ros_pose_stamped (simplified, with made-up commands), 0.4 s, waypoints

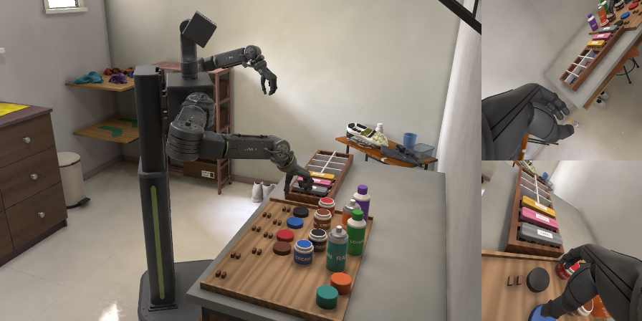R 372 -392 105, 0 1 -100, 95 32 1, 67, tips 12 -1 105, 20 79 105, 6 79 106, -8 34 56, -18 33 50. L 429 331 273, 0 -1 -100, -71 71 -1, 15, tips 13 -25 105, 20 -53 105, 5 -54 105, -9 -34 55, -18 -33 50. Base. Camera -16 -1639 734, 15 92 -37, 99 -16 0
right_pose: {position: {x: 0.3721, y: -0.3925, z: 0.1055}, orientation: {x: 0.584, y: 0.812, z: 0.004, w: 0.000}}
right_gripper: {position: 0.0673}
right_thumb: {thumb_x: 0.0122, thumb_y: -0.0009, thumb_z: 0.1047}
right_index: {index_x: 0.0203, index_y: 0.0789, index_z: 0.1054}
right_middle: {middle_x: 0.0058, middle_y: 0.0791, middle_z: 0.1057}
right_ring: {ring_x: -0.0082, ring_y: 0.0340, ring_z: 0.0558}
right_little: {little_x: -0.0177, little_y: 0.0325, little_z: 0.0499}
left_pose: {position: {x: 0.4290, y: 0.3312, z: 0.2733}, orientation: {x: -0.384, y: 0.923, z: -0.003, w: 0.000}}
left_gripper: {position: 0.0153}
left_thumb: {thumb_x: 0.0130, thumb_y: -0.0254, thumb_z: 0.1047}
left_index: {index_x: 0.0199, index_y: -0.0531, index_z: 0.1053}
left_middle: {middle_x: 0.0051, middle_y: -0.0536, middle_z: 0.1051}
left_ring: {ring_x: -0.0086, ring_y: -0.0342, ring_z: 0.0554}
left_little: {little_x: -0.0182, little_y: -0.0330, little_z: 0.0497}
base: {forward: 0.0000, left: 0.0000, turn_left: 0.000}

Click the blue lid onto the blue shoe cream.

right_pose: {position: {x: 0.3571, y: -0.4438, z: 0.0751}, orientation: {x: 0.609, y: 0.794, z: -0.001, w: 0.000}}
right_gripper: {position: 0.0669}
right_thumb: {thumb_x: 0.0123, thumb_y: -0.0008, thumb_z: 0.1047}
right_index: {index_x: 0.0203, index_y: 0.0790, index_z: 0.1054}
right_middle: {middle_x: 0.0058, middle_y: 0.0793, middle_z: 0.1057}
right_ring: {ring_x: -0.0082, ring_y: 0.0340, ring_z: 0.0559}
right_little: {little_x: -0.0174, little_y: 0.0329, little_z: 0.0497}
left_pose: {position: {x: 0.4292, y: 0.3310, z: 0.2733}, orientation: {x: -0.384, y: 0.923, z: -0.003, w: 0.000}}
left_gripper: {position: 0.0154}
left_thumb: {thumb_x: 0.0124, thumb_y: -0.0249, thumb_z: 0.1040}
left_index: {index_x: 0.0201, index_y: -0.0534, index_z: 0.1053}
left_middle: {middle_x: 0.0050, middle_y: -0.0536, middle_z: 0.1051}
left_ring: {ring_x: -0.0086, ring_y: -0.0343, ring_z: 0.0548}
left_little: {little_x: -0.0180, little_y: -0.0331, little_z: 0.0498}
